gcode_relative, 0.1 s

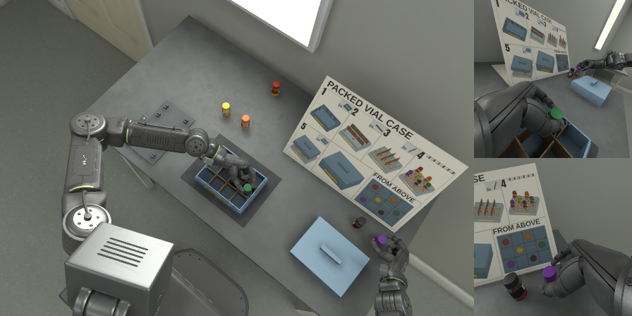R 551 -362 58, 39 67 -63, 87 -50 0, 23, tips 13 15 105, 12 64 105, 5 36 62, -9 34 56, -18 32 50. L 435 38 62, -41 -71 -57, -87 50 0, 10, tips 13 -24 104, 13 -56 105, 5 -38 53, -8 -35 47, -19 -35 42. Base. Camera 170 -133 1093, 29 23 -93, 62 -78 0

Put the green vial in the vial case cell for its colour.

T1 G91 G1 X0.2 Y-0.1 Z-0.4 A0.0 B0.0 C-0.2 S22.1
T1 M100 (thumb) 0.8 1.4 0.1
T1 M100 (index) 0.1 -1.0 0.0
T2 G91 G1 X-0.3 Y-0.4 Z0.3 A0.0 B0.0 C0.2 S0.0
T2 M100 (thumb) -0.2 2.1 0.4
T2 M100 (index) -0.3 -0.9 -0.1
